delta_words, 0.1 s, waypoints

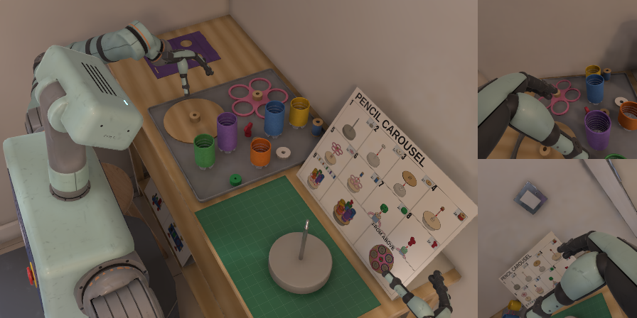R 283 749 405, -22 7 97, 91 37 18, 81, tips 13 -10 103, 18 89 104, 3 90 105. L -98 881 1032, 42 87 -28, -55 -1 -84, 81, tips 13 10 103, 18 -89 104, 3 -89 105. Base. Camera 1116, 1 75 66, 100 -1 0

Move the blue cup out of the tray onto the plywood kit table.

R left 3 near 5 ccw 1 L left 3 up 2 near 5 tipaway 0 B517510500
